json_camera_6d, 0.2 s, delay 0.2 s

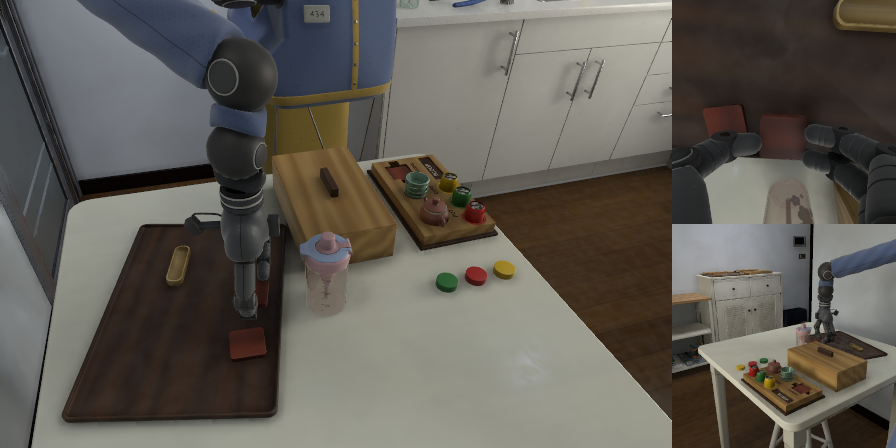R -136 110 806, -2 79 62, -4 -62 79, 45, tips 0 -36 160, 15 32 160, -15 31 160. Camera 636, 3 -78 -62
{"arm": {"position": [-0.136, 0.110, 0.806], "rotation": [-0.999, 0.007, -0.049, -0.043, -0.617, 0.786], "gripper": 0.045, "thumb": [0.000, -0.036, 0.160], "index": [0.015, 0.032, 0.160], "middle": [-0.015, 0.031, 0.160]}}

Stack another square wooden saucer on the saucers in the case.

{"arm": {"position": [-0.122, 0.027, 0.760], "rotation": [-1.000, -0.020, -0.020, -0.003, -0.620, 0.785], "gripper": 0.030, "thumb": [0.000, -0.031, 0.158], "index": [0.015, 0.028, 0.159], "middle": [-0.015, 0.028, 0.159]}}
